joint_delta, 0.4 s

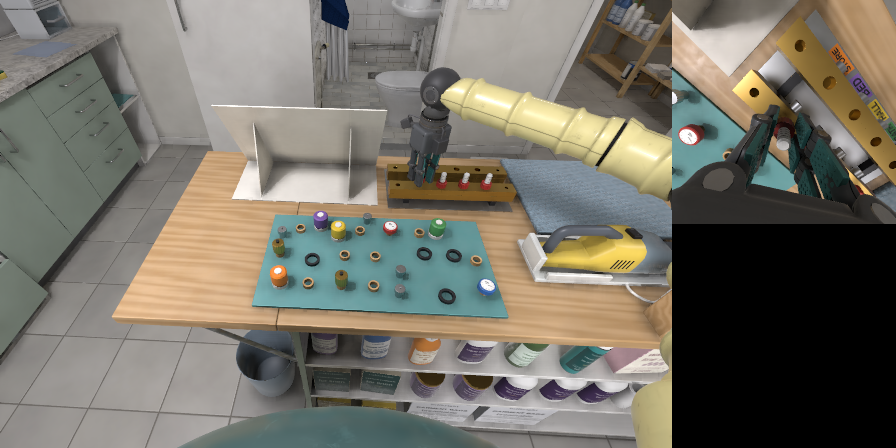R joints 90 46 90 91 -90 -90 -160, 824 -260 92, 0 0 -100, 42 -91 0, 24. Torso joints 656. Base. Camera 131 -4 625, 70 -3 -72, -4 -100 0

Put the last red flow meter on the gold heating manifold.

R499501498500500503500477 B500500500
